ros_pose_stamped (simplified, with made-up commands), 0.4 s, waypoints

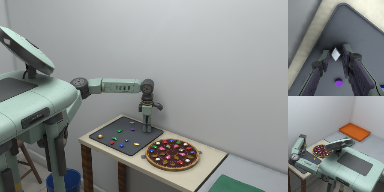R 729 -207 26, 0 -1 -100, -90 -44 0, 26. Base. Camera -656 -950 913, 80 44 -41, 49 -87 2
pose: {position: {x: 0.7290, y: -0.2070, z: 0.0260}, orientation: {x: 0.847, y: -0.531, z: 0.003, w: 0.003}}
gripper: {position: 0.0265}
base: {forward: 0.0000, left: 0.0000, turn_left: 0.000}

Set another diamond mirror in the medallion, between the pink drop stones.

pose: {position: {x: 0.7290, y: -0.2069, z: 0.0262}, orientation: {x: 0.847, y: -0.532, z: 0.001, w: -0.001}}
gripper: {position: 0.0145}
base: {forward: -0.0001, left: 0.0004, turn_left: 0.000}
